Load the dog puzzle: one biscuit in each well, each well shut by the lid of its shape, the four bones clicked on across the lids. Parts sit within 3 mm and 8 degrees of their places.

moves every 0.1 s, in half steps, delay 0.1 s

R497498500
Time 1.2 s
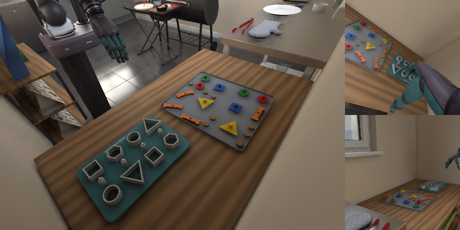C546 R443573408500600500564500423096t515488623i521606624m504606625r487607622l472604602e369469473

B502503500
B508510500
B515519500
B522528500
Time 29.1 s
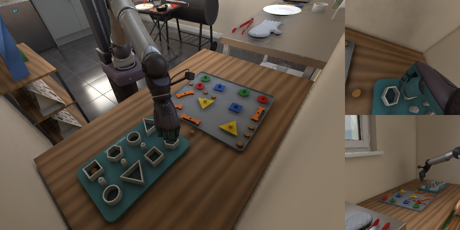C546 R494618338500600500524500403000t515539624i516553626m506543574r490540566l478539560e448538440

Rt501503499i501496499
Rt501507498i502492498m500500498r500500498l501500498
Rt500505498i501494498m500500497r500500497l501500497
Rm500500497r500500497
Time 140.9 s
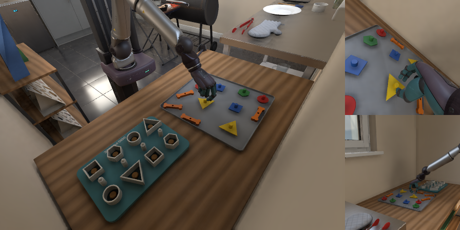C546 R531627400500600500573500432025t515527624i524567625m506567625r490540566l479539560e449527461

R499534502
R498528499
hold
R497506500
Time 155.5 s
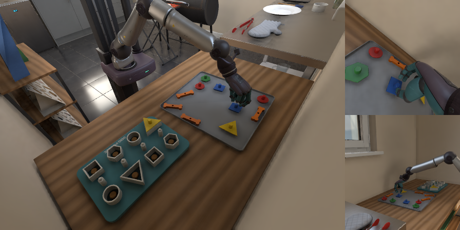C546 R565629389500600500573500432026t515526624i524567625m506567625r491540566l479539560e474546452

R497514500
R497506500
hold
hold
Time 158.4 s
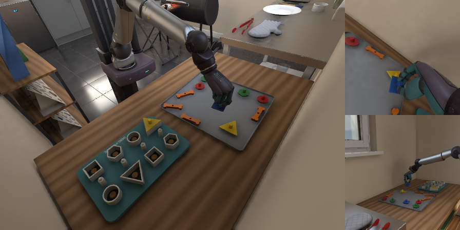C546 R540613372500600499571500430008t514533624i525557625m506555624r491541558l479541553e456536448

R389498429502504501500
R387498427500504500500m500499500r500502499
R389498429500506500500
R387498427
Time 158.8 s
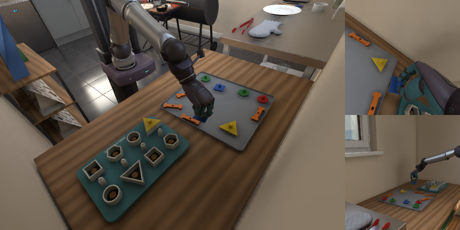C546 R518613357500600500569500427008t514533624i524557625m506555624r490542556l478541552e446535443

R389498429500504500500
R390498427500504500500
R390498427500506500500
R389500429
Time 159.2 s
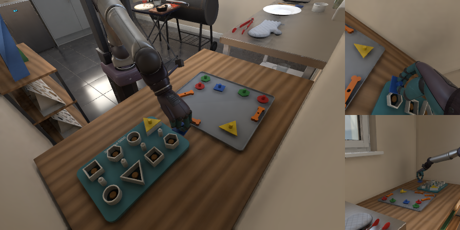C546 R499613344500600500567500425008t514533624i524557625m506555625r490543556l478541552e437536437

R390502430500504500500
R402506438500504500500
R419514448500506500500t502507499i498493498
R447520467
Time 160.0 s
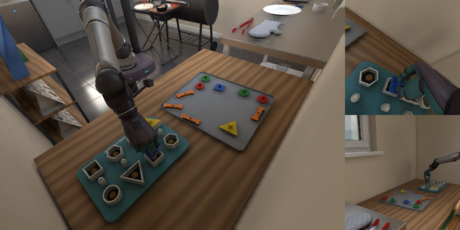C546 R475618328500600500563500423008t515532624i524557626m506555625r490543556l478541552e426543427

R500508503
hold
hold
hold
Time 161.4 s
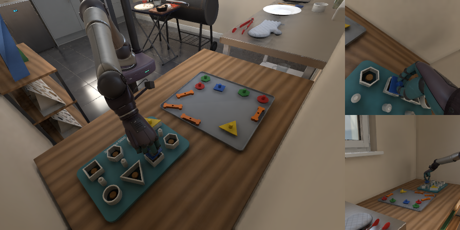C546 R475620328500600500562500422008t515532624i524557626m506555625r490543556l478541552e426543427

R500512500500514500500
R502510501
R502512501
R499512502
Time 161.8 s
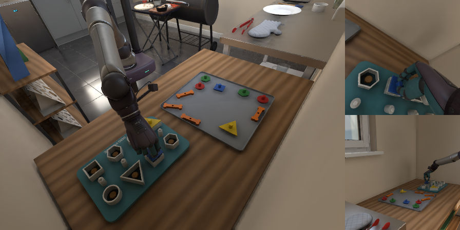C546 R476622328500600500557500418009t515532624i524557626m506555626r490543556l478541552e429543428

R499512502
R499512502
R499510502
R499508502
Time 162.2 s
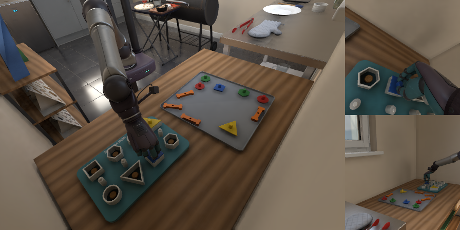C546 R476624327500600500556500417009t515532624i524557626m506555626r490543556l478541552e429543427

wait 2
R500500503t501506498i499495498m500499499
R500498503t500502500i500498500
Rt500499500i500501500m500501500
R500492503t501497500i500503500m500504500
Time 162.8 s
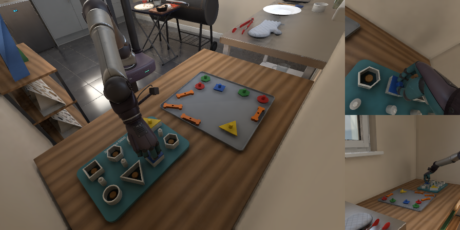C546 R476625327500600500556500417010t515531624i524557626m506555625r490543556l478541552e429544427

R504476505t501495500i500505500m500506501
R511458513t501492500i500511500m500512500r500498503l500500502
R536450533t500496500i500508500m500509500r500499503l500500503
R565456553t499500500r500498507l500499504
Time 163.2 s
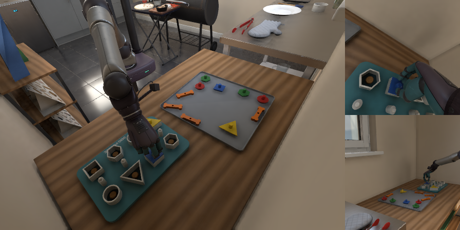C546 R477621329500600500556500417024t515525625i524564626m506564626r490542558l478541553e429542428

R588472572499498502500t500503500m500501500r500500504l501498505
R599484582t500502500r500500504
R602492587500498500500r500500502l501499503
R602496587r500500502
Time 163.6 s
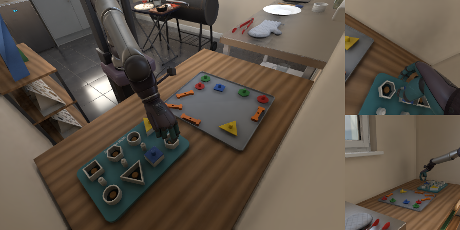C546 R492616341500600500557500418025t515527624i524567626m506567626r490541563l479539558e436536436

R602498584
R602500584500498500500r500499501
R602498584r500499501
R604498586
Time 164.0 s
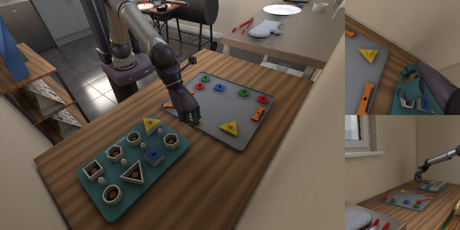C546 R511616357500600500557500418025t515527624i524567626m506567626r490541565l479539559e445533445

R604498586500498500500
R604498586
R601498586
R601498586
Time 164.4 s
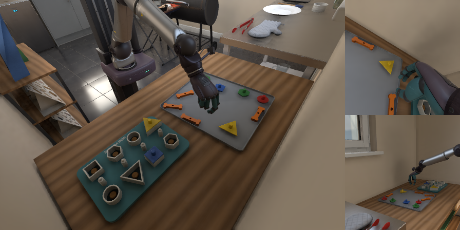C546 R528616370500600500558500419025t515527624i524567626m506567626r490540566l479539559e454532453

R602500584500498500500
R602500584
R602498584
R601498586500498500500
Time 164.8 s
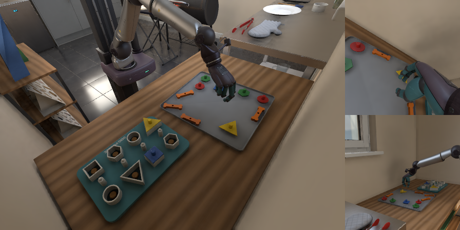C546 R548616388500600500559500419025t515527624i524567626m506567626r490540566l479539559e464534460

R601498586
R602500584
R602506584
R597516581498498499500
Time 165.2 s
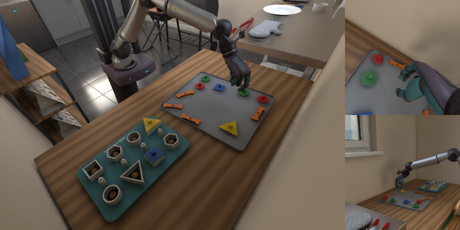C546 R565616401500600500559500419025t515527624i524567626m506567626r490540566l479539559e474539467

R577534567
R556546549
R532548528
R514538512501498498500
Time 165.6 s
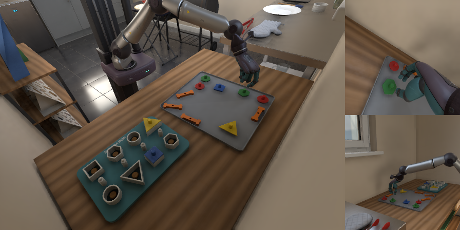C546 R581623415500600499560500420025t515527624i524567626m506567626r490540566l479539559e483547472

R500524503
R497512500
hold
hold
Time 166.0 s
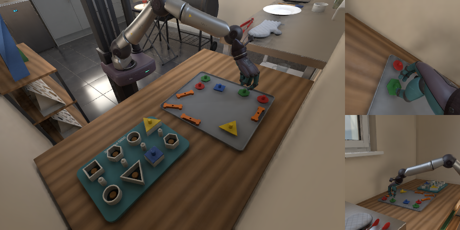C546 R582627415500600500561500420025t515527624i524567626m506567626r490540566l479539559e486549472

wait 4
R496498499
hold
hold
R496496499
hold
hold
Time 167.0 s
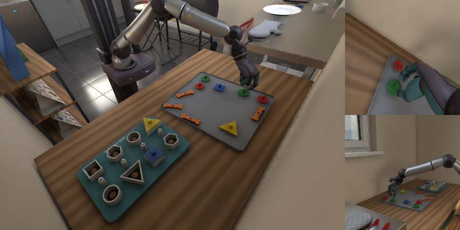C546 R582627415500600500561500421025t515527624i524567626m506567626r490540566l479539559e486549472

R497514500
R496530499
R496538499
R496530499
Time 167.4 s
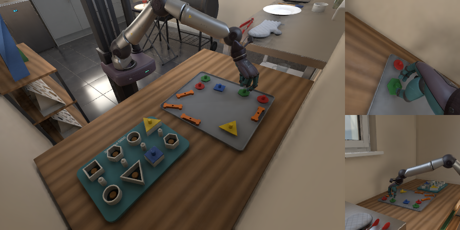C546 R582629415500600500561500420025t515527624i524567626m506567626r490540566l479539559e486550472

R497516500
hold
hold
hold
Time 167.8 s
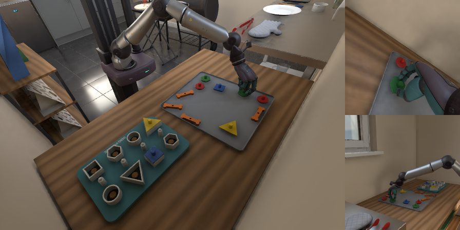C546 R581634415500600500561500421025t515527624i524567626m506567626r490540566l479539559e487551472

Rt500505500i500494500m500494500
hold
Rt500505500i500494500m500494500
Rt500505500i500493500m500494500
Rt500505500i500494500m500494500
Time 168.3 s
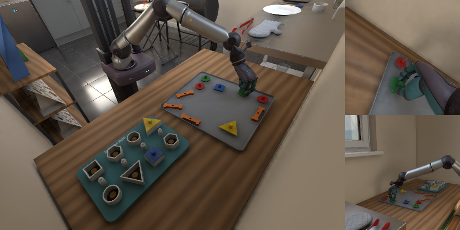C546 R581634415500600500561500420015t515531624i524561626m506561626r490540566l479539559e487551472

Rt500505500i500493500m500494500
Rt500502499i500497499m500499499
Rt500506498i499495498m500498498
Rt501511496i498494497m499496497r500500498l500500498
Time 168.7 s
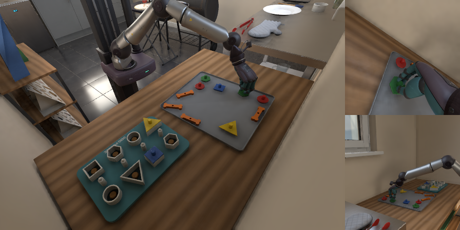C546 R582634415500600500561500420010t515532625i524557627m507557626r490540566l479539559e487551472

Rt502514496i498493498m499495498r500500497
R497494500i498493498l501500497
R496476499m500495498r500500497
R493454495i498492497r500500497l501501498
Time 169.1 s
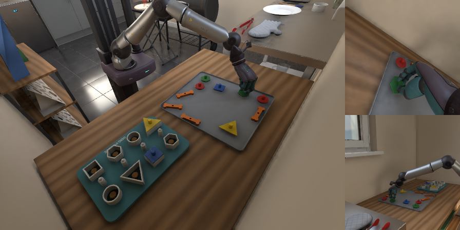C546 R581634415500600500561500420008t515534624i524557626m506556625r490540563l479539557e487551472

R479426485500502500500l500500498
R461412472r500500497l500500498
R438416456500504500500
R420434441500506500500r500501497l500501498
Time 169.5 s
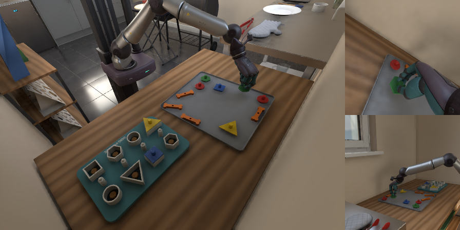C546 R579623413500600500560500420008t515534624i524557626m506556625r490540560l479540555e483546471

R407456431500508500500
R401472425500508500500
R400484424500506500500r499501499l500501498
R398492426500506500500
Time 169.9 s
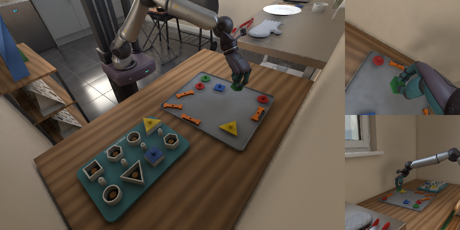C546 R566614403500600500557500418008t515534624i524557626m506556625r491541558l479540553e473538468

R397496424500506500500
R397498424499508502500r500501499
R398498423499508502500
R400498424500506500500
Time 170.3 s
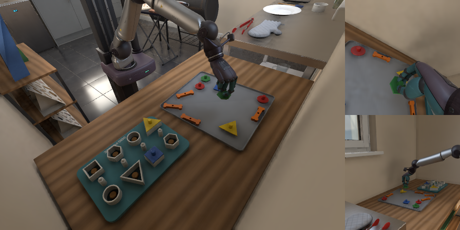C546 R548613389500600500554500416008t515534624i524557626m506556625r490542557l478541551e464533464

R397500424500506500500
R397498424500506500500
R397498424500508500500
R397498424500508500500
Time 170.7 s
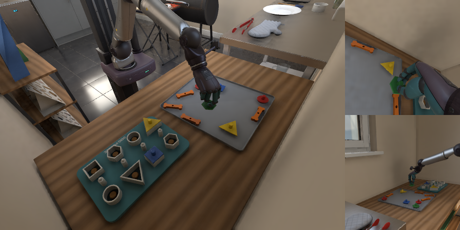C546 R528613373500600499550500413008t515534624i524557626m506556625r490542556l478541551e456531458

R398498426500508500500
R400498424500506500500
R400498424500506500500
R400502424500506500500
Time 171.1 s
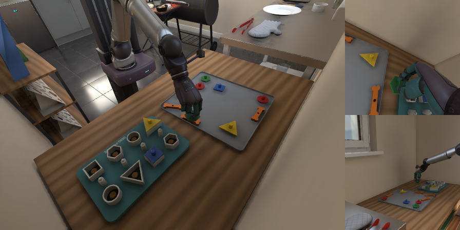C546 R510613359500600500546500411008t515534624i524557626m506556625r490542556l478541551e449531452

R408508432500508500500
R424514444500508500500
R449522464
R471524482498504499500
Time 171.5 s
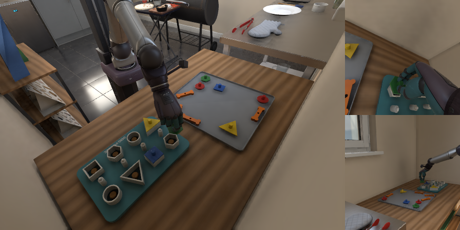C546 R495614347500600500542500409008t515534624i524557626m506556625r490542556l478541551e444533445

R487524494
R496518499
R499512502
R499506502
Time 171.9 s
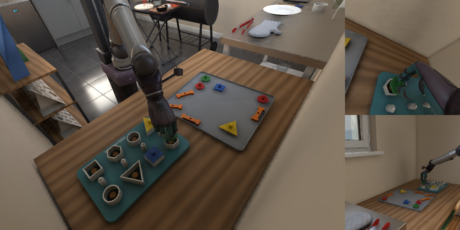C546 R490618344500600500540500408008t515534624i524557626m506556625r490542556l478541551e443534443

hold
R499500502
hold
hold
Rt501511497i499491497m500496499r500501500
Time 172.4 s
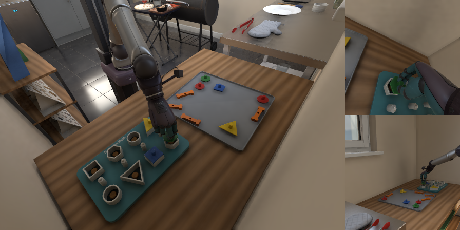C546 R490620344500600499540500408008t515534624i524557626m506556625r490542556l478541551e443534443

hold
R500498503
hold
hold
